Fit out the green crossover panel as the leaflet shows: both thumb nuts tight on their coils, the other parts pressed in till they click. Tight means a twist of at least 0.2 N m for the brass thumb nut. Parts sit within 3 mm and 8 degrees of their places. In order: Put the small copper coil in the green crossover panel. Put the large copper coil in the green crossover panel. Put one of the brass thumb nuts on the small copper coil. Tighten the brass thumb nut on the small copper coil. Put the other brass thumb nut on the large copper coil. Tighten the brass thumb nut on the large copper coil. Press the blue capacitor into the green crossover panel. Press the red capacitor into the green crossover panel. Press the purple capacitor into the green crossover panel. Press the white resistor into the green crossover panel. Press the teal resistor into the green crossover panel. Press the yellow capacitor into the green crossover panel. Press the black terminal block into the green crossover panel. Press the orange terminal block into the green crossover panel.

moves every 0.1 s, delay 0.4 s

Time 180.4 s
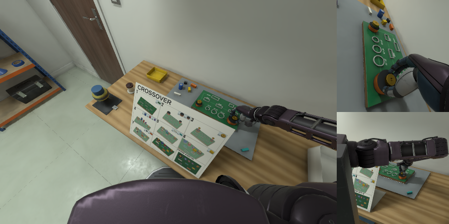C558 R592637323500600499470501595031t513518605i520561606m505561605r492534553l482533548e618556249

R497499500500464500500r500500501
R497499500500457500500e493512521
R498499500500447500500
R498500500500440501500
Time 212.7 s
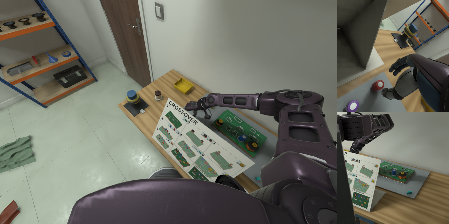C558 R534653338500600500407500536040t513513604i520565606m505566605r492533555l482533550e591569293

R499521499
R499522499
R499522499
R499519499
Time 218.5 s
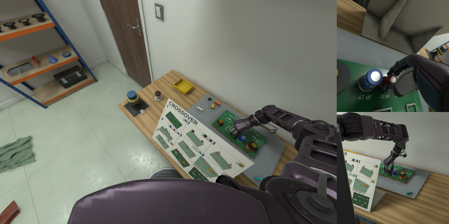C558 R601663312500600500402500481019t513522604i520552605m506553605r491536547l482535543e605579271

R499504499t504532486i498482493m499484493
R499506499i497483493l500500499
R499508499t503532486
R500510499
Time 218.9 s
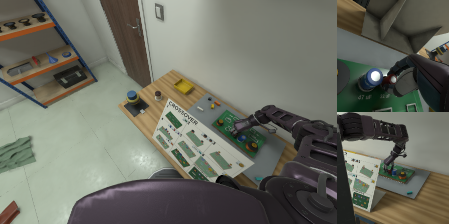C558 R602663312500600500402500481017t514523604i520552605m506553605r491536548l481535543e605579272

R500512499
R499513499
hold
hold
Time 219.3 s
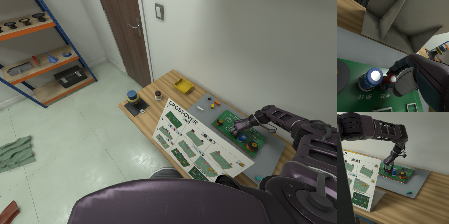C558 R602664313500600500402500481017t514523604i521551605m507553605r491537547l481535543e605580273

R500507499
R500502499e502496500
R500498499
R499495499
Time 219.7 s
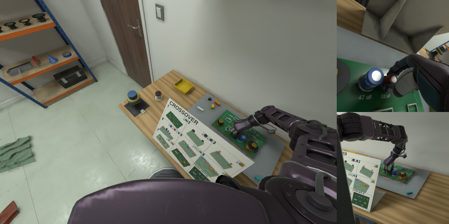C557 R602664313499600501402500481017t514522604i521551605m506552604r491537547l481535542e605581274

R499495499
hold
hold
Rt501525491i497487495m498487494
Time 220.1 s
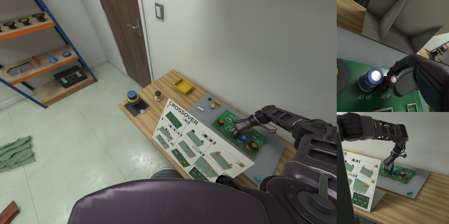C558 R602663312500600500402500481017t514522604i521551605m507553605r491537547l481535542e605578272

Rt500509498i499495499m499496499
Rt500499500i500501500m500501500
Rt500497500i500503500m501503500
Rt500495499i500505499m501505499
Rt500492499i500511499m500510499r500498503l501499503
Rt499495500i500509500r500499503l500499502
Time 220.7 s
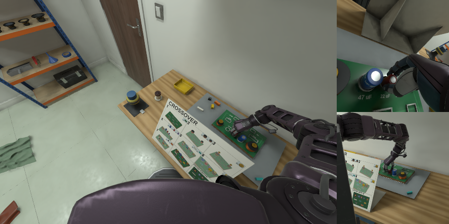C558 R601662312500600500402500481019t514521605i521553606m506554606r491537547l481535542e605578271

Rt499498500m499505500r500499504l501498505
R499498500i499501500l500499502
R498490500m499499500r500498503l501498503
R495481500t500501500r500498503l501499502
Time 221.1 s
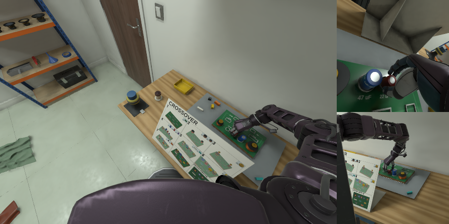C558 R602662312500600500402500481035t514515604i521562605m506562605r492535549l482534544e605578271

R485474503500502500500l501499502
R473472505500505500500r500500502
R460475509500507500500l500500501
R452480511500508500500
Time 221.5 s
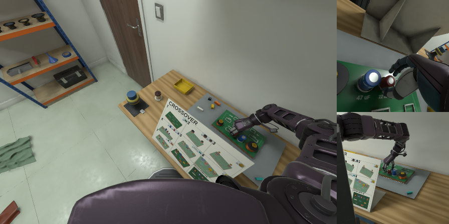C558 R601659312500600500402500481035t513515604i520563605m505563605r492534553l482532548e607575270

R448486513500509500500r500500501e500492505
R447491513500509501500l500501501
R445495513500509501500
R445499512500509501500
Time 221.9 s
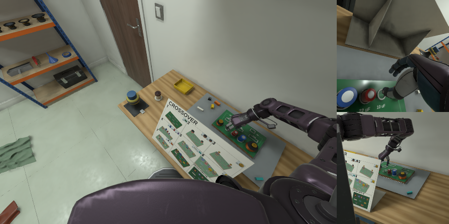C558 R588649316501600500401500488035t513516604i520563605m505563605r492534555l482532549e610569267

R446502513501509500500
R446505513501509500500e486504523
R452510511500508500500
R459514509500507501500
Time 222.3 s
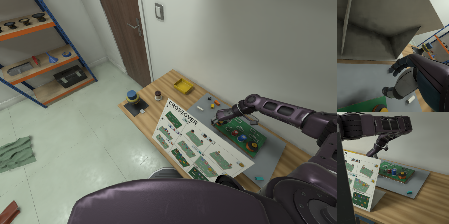C558 R568647321500600499400500500035t513516604i520563605m505563605r492533555l482533550e609569271

R474516505
R485515502501502500500
R495510500
R497504499500501500500
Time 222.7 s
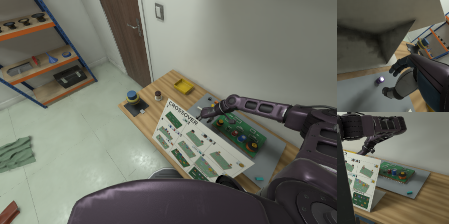C558 R549651325500600499401500511035t513516604i520563605m505563605r492533555l482533550e603571279

R499500500
hold
hold
R500508499t500503500i500499500m500498500
